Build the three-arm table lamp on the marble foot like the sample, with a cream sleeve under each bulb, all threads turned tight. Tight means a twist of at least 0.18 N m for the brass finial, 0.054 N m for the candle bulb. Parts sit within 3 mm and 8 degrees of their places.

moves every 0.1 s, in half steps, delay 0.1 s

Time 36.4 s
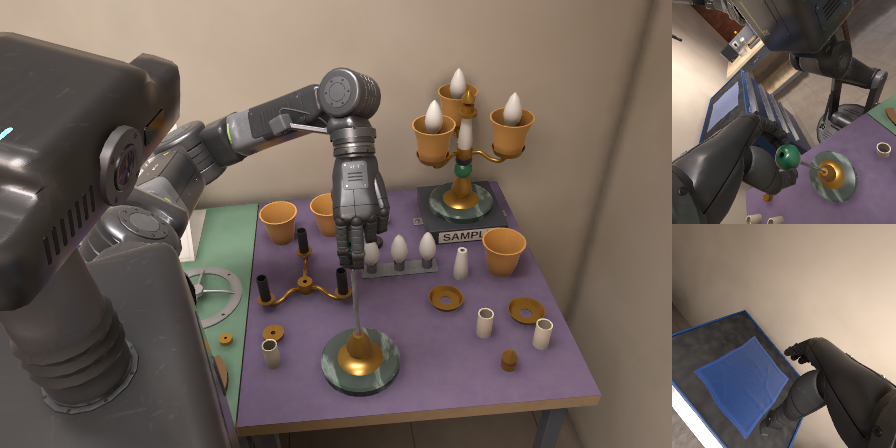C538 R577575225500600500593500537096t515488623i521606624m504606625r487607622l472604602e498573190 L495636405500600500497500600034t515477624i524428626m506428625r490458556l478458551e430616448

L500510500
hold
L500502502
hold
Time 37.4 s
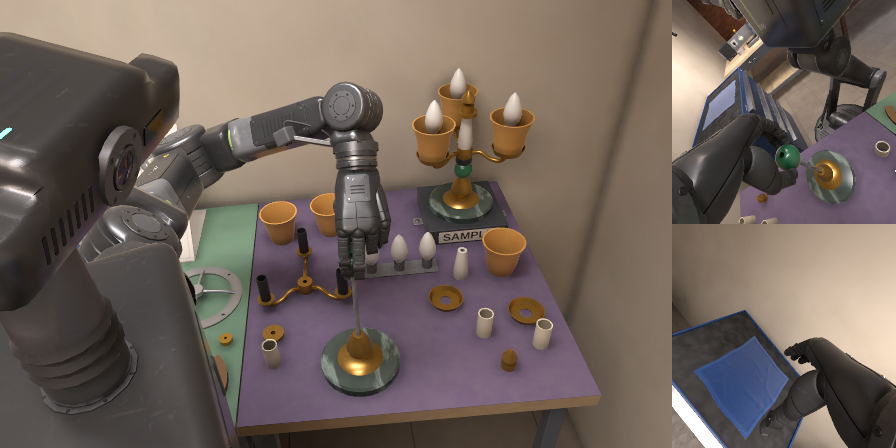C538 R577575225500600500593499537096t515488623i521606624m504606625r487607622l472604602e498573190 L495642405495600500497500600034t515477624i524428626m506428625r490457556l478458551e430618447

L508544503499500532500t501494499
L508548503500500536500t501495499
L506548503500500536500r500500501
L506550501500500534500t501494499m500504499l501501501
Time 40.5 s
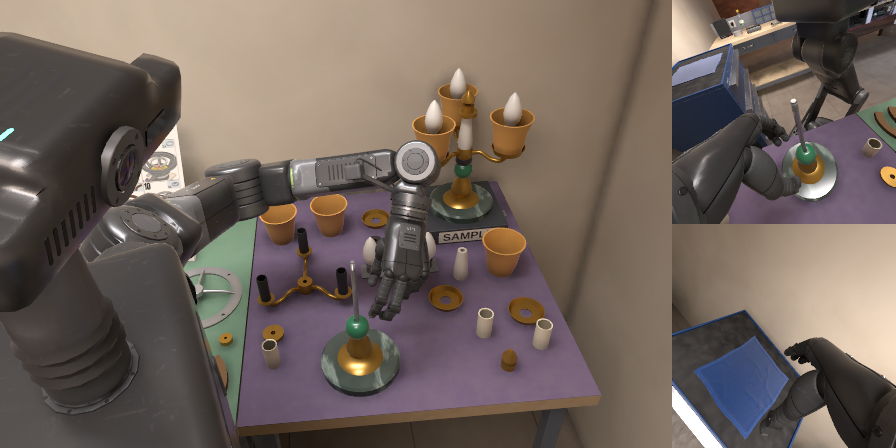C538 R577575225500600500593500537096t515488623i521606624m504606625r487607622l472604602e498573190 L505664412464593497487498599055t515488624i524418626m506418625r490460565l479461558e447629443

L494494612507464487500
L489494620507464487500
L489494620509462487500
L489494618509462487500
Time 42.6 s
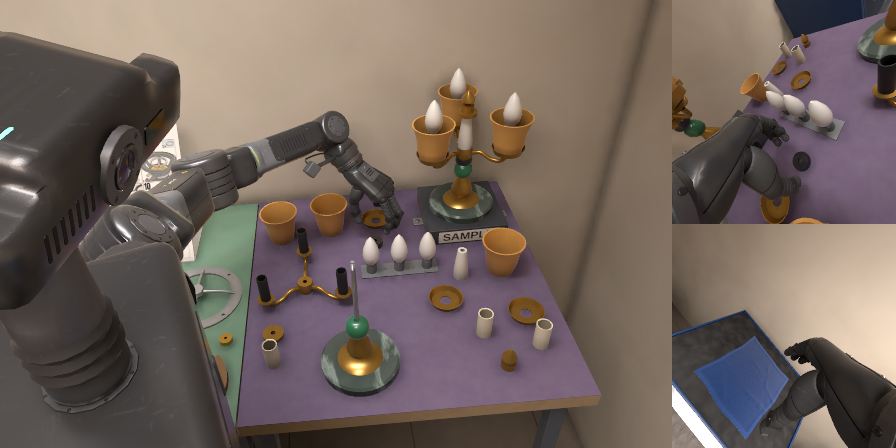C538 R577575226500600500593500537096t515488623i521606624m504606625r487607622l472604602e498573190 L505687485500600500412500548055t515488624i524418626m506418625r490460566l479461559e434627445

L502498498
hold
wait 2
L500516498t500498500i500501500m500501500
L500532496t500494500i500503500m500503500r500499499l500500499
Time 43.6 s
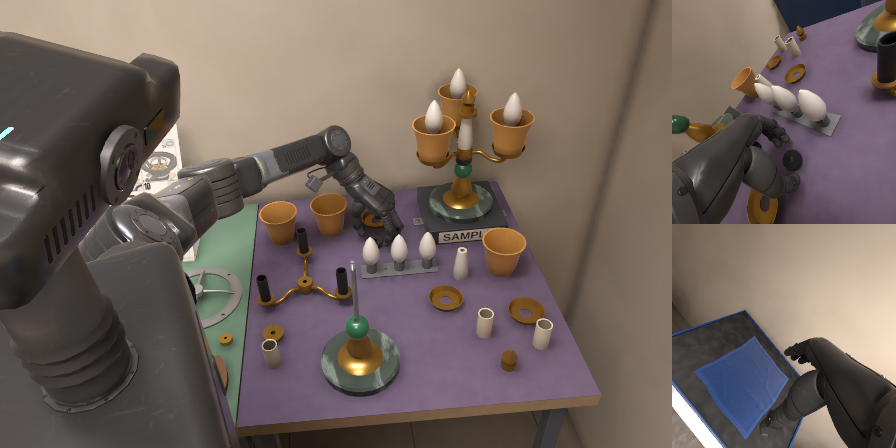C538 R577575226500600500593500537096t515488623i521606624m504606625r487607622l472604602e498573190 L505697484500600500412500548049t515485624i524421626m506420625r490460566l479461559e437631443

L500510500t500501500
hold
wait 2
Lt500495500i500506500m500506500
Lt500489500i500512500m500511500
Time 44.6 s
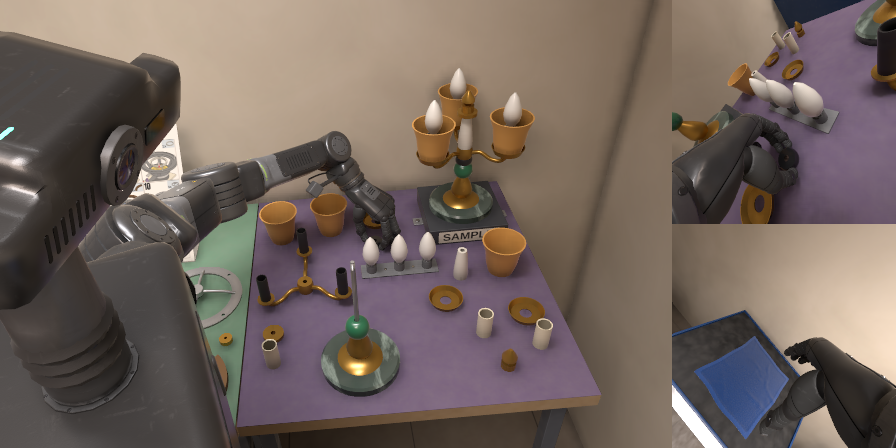C538 R577575226500600500593500537096t515488623i521606624m504606625r487607622l472604602e498573190 L505698484500600500412500548030t515476625i524432626m506431626r490460566l479461559e438632443

Lt501495498i499505498m500504498r500500497l500500498
Li499504499m500503499l500500497
L500488498t501492499i500505499m500503499r500500497
L500468498r500500497l501500497
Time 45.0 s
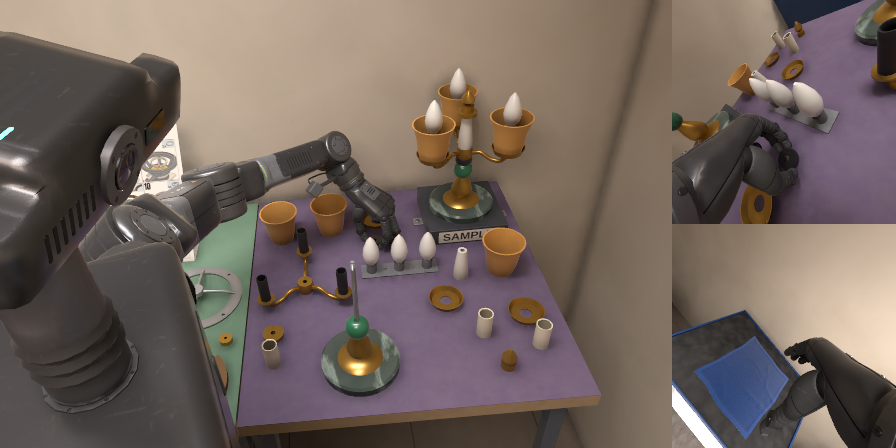C538 R577575226500600500593500537096t515488623i521606624m504606625r487607622l472604602e498573190 L505698484500600500412500548029t515477624i524433625m506432625r490460564l479461557e437632443

L499444494r500500497
L496424481500504500500r500500497l500499498
L494410465500506500500
L491406451500508500500e440448514
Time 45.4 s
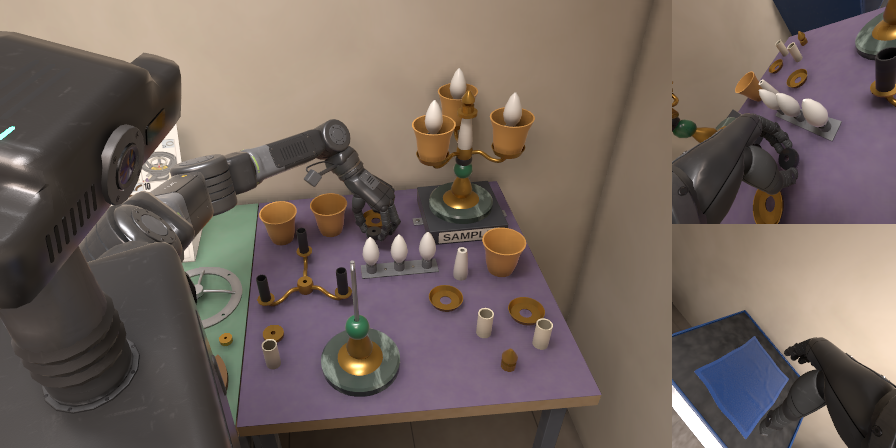C538 R577575226500600500593500537096t515488623i521606624m504606625r487607622l472604602e498573190 L505687482500600500413500549029t515476624i525433625m506432625r490460560l479460554e429626445

L492404443498510500500i499505499r500499498l500499498
L492406439498510500500
L495408437498510500500
L495410435500510500500r500499499
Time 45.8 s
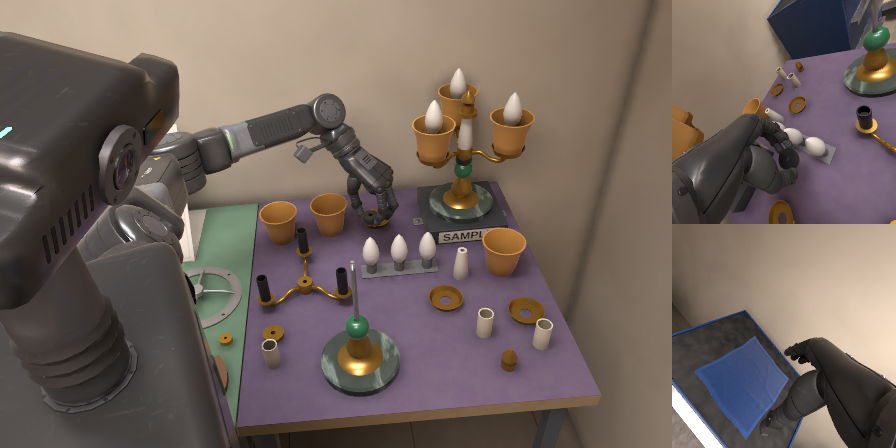C538 R577575226500600500593500537096t515488623i521606624m504606625r487607622l472604602e498573190 L503668470500600500416500555029t515476624i524433626m506432625r490459558l478459552e419615447

L497410431498510500500
L500414428498510500500
L502416426498510500500
L502420426500510500500
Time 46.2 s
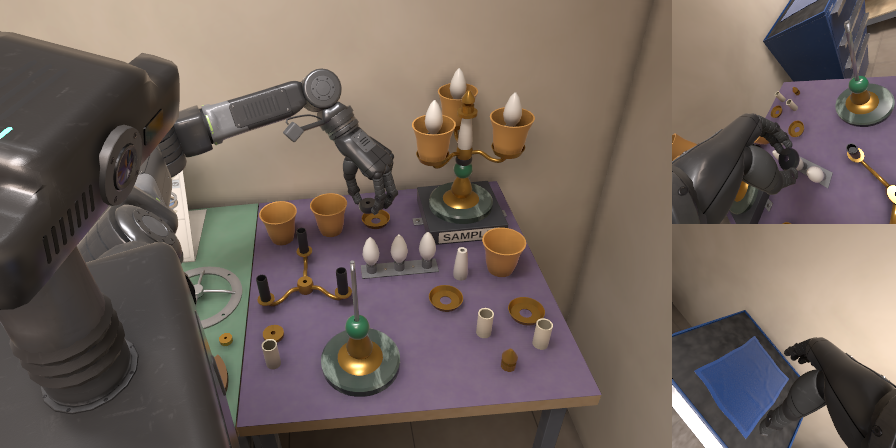C538 R577575226500600500593500537096t515488623i521606624m504606625r487607622l472604602e498573190 L503650456500600500420500560029t515476624i524433626m506432625r490459557l479459552e414608447

L502420422500510500500
L501424418498512500500
L497436411498512500500
L490452404498512500500
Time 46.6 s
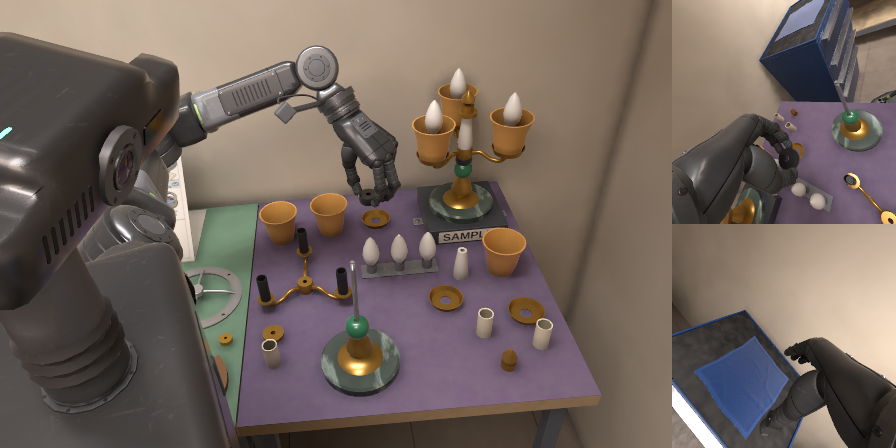C538 R577575225500600500593500537096t515488623i521606624m504606625r487607622l472604602e498573190 L503635440500600500425500566029t515476624i524433626m506432625r490459557l479459552e414606447

L483472400498510500500
L475490397498510500500
L473506399498510502500
L472514400500510502500
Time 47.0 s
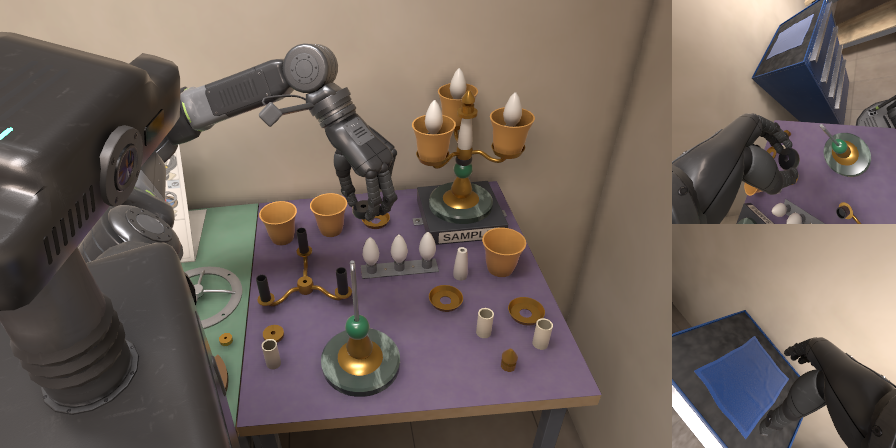C538 R577575225500600500593500537096t515488623i521606624m504606625r487607622l472604602e498573190 L499630419500600500430500571029t515476624i524433626m506432625r490459557l479459552e410603446

L478518423500508500500
L487524452
L496522481498502500500
L498512496
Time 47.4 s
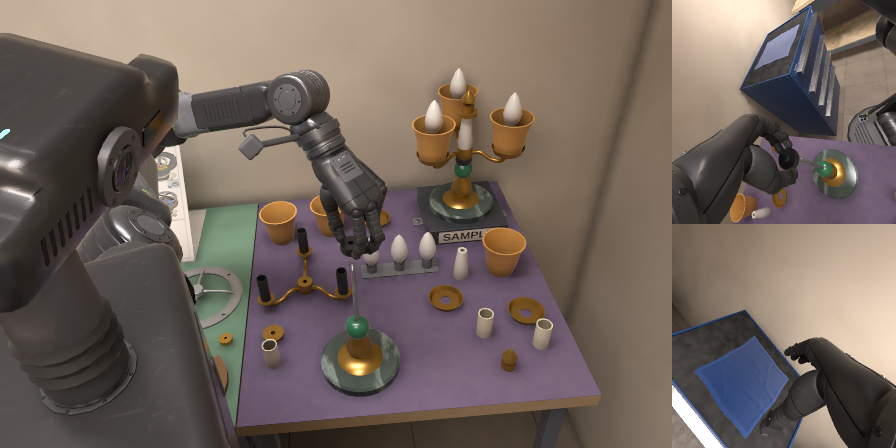C538 R577575225500600500593499537096t515488623i521606624m504606625r487607622l472604602e498573190 L495634405500600501433499575029t515476624i524433626m506432625r490459557l479459552e408601446

hold
L502500502
hold
hold
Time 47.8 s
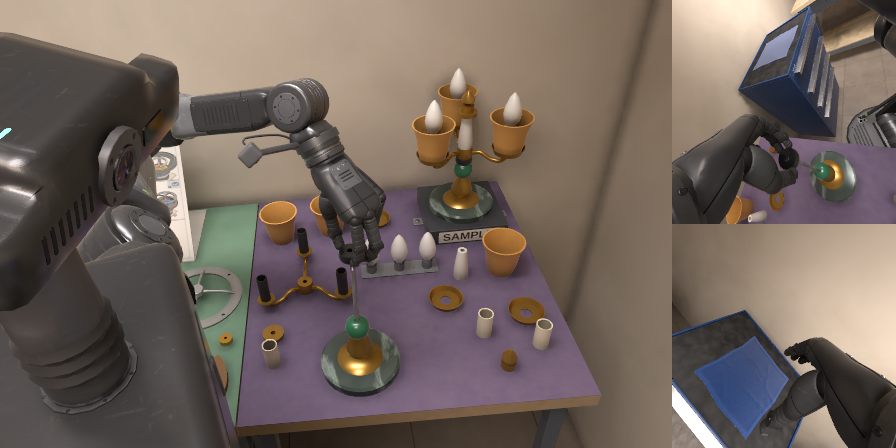C538 R577575225500600500593499537096t515488623i521606624m504606625r487607622l472604602e498573190 L494635405500600500434500575029t515476624i524433626m506432625r490459557l479459552e408601446

L504504502500500502500
L506508503500500504500
L506510501500500504500
L504512500
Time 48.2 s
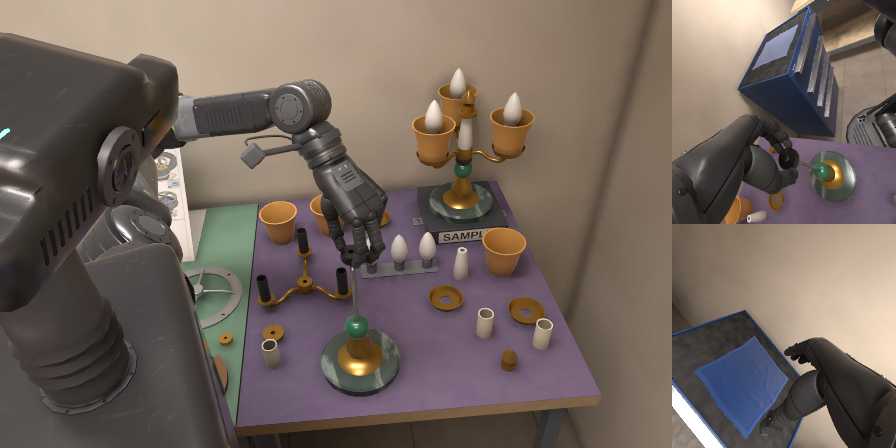C538 R577575225500600500593499537096t515488623i521606624m504606625r487607622l472604602e498573190 L495636405498600500434499575029t515476624i524433626m506432625r490459557l479459552e410603446

L502512502
L500512502
L500510502
L502512502
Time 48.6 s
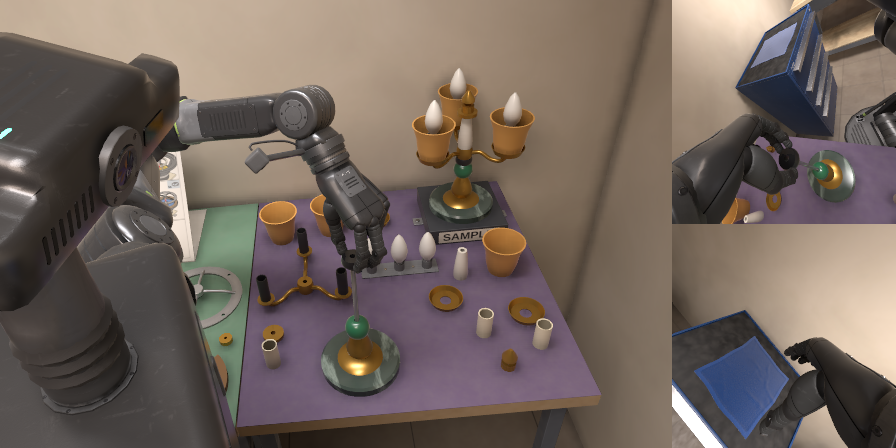C538 R577575225500600500593499537096t515488623i521606624m504606625r487607622l472604602e498573190 L495639405498600500434499575029t515476624i524433626m506432625r490459557l479459552e410603446

L502508502
hold
Lt502492498i498505499m500502500r499499500
hold
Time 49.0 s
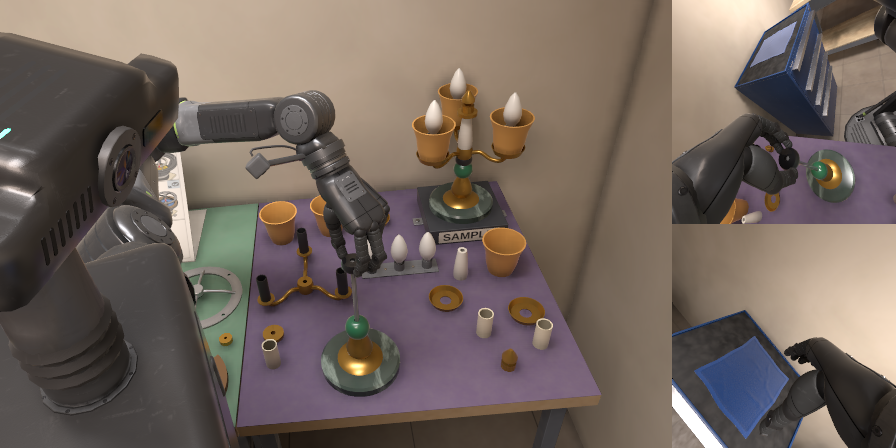C538 R577575225500600500593499537096t515488623i521606624m504606625r487607622l472604602e498573190 L495640405498600500434499575029t515476624i524433626m506432625r490458557l479459552e409603446

hold
hold
hold
hold
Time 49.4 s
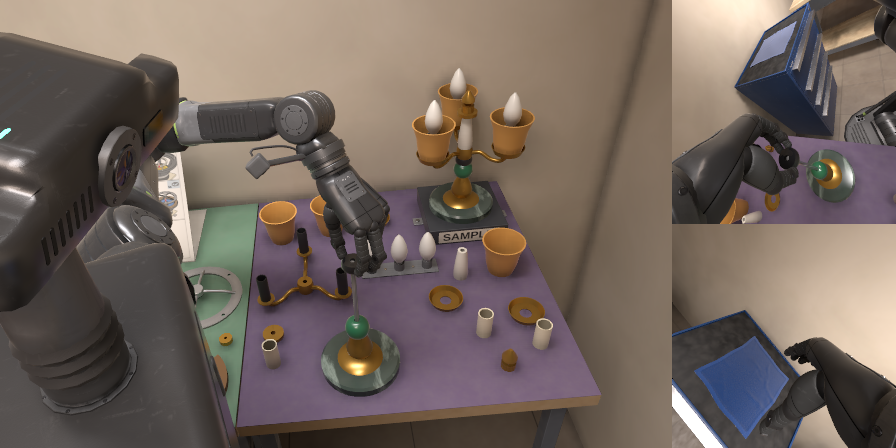C538 R577575225500600500593499537096t515488623i521606624m504606625r487607622l472604602e498573190 L495640405498600500434499575029t516476624i523432626m506432625r490458558l478459552e409603446

L502500502
Lt500493499i500506499
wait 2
L502512502498500504500
L504526502495500508500
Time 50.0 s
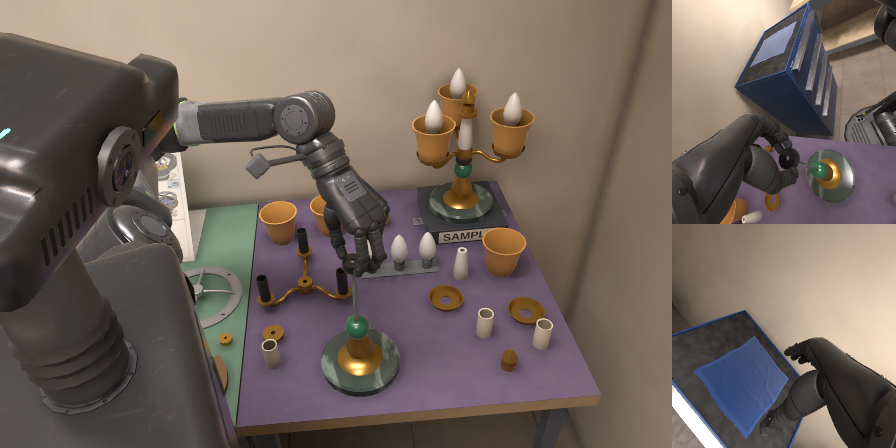C538 R577575225500600500593499537096t515488623i521606624m504606625r487607622l472604602e498573190 L495641405497600500434498575029t516476624i524433626m506432625r490458558l478459552e410603446

L506536505489500513500t500494499i499505499m500501500
L505540507482500520500
L507542507477500524500l500500501e534540504
L507544507475500527500r500500501e534540504
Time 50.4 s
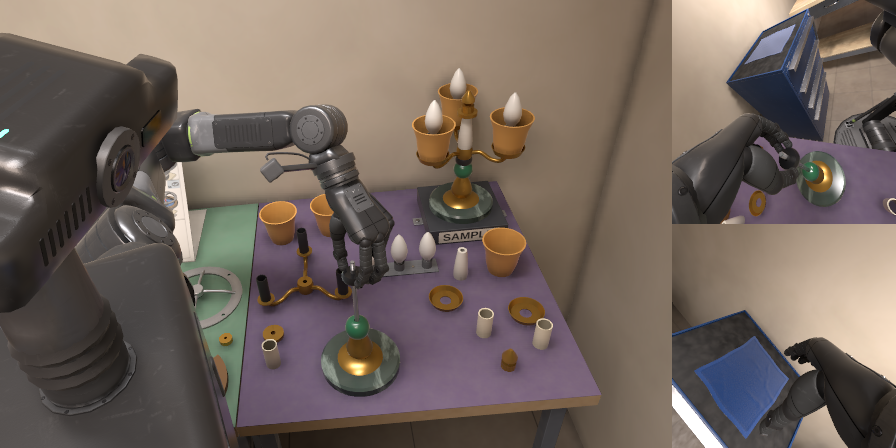C538 R577575225501600500593499537096t515488623i521606624m504606625r487607622l472604602e498573190 L495649405485598488434499575029t516476624i524433626m506432626r490458558l478459552e414610447

L507544507477498528500e534540502
L505548507479498526500
L506558505486500517500
L502568502493500507500
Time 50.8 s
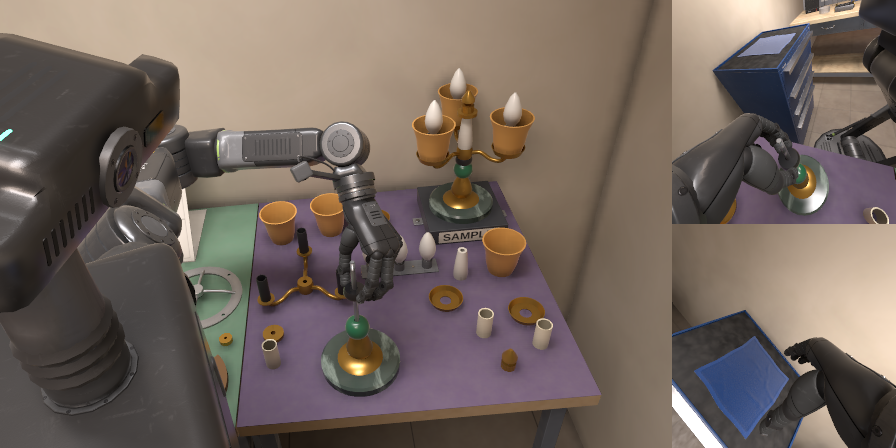C538 R577575225500600500593499537096t515488623i521606624m504606625r487607622l472604602e498573190 L496658406469592475434498575029t516476624i524433626m506433626r490458559l478459553e421617447

L502564502
L500548502
L502532502
L502520502
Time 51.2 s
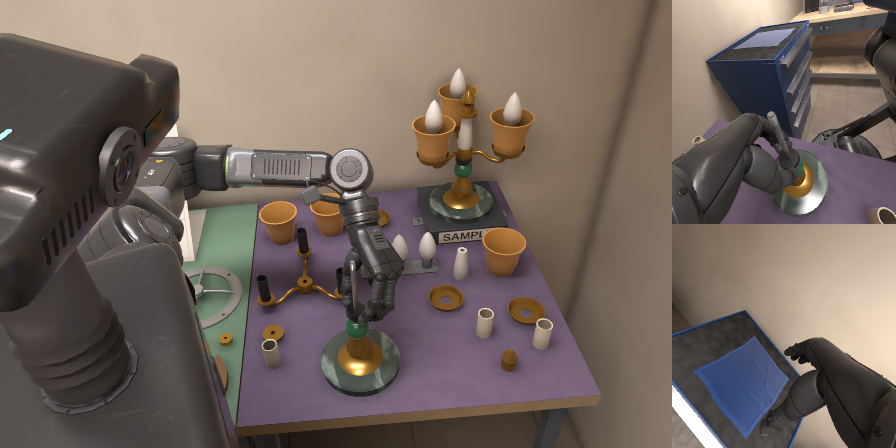C538 R577575225500600500593499537096t515488623i521606624m504606625r487607622l472604602e498573190 L496669406468591474433498575029t516476624i524433626m506433626r490458559l478459553e421621446

hold
hold
hold
L502500500t500497500i499502500
L502502500t499500500i500501500m500501500
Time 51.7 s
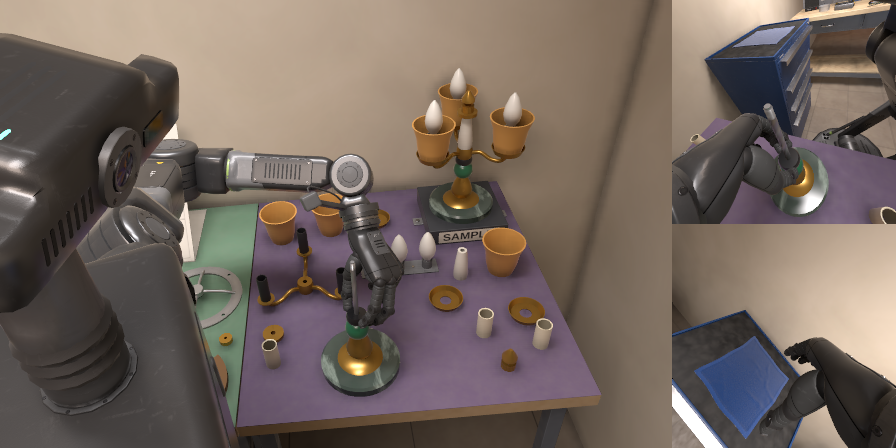C538 R577575225500600500593499537096t515488623i521606624m504606625r487607622l472604602e498573190 L496670406469591474433498575029t516477624i524433626m506433626r490458559l478459553e421621446

Lt500501500i500499500m500499500
L500500502t500501500i500498500m500498500
L500500502t500502500i500497500m500497500
L500498502t500503500i500497500m500496500
